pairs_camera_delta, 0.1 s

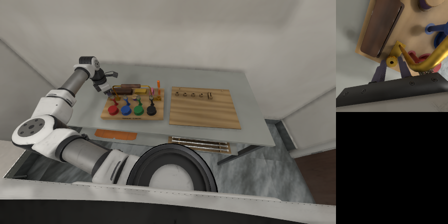R -364 -100 711, 1 56 83, 66 62 -43, 33. Base. Head 4 56. Camera 599, 0 -56 -83

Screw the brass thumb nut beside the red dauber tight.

position x=+1 y=+0 z=+0 rotation rx=+0.1 ry=+2.7 rz=+4.2 grip=-10 | base forward=+0 left=+0 turn_left=+0.0
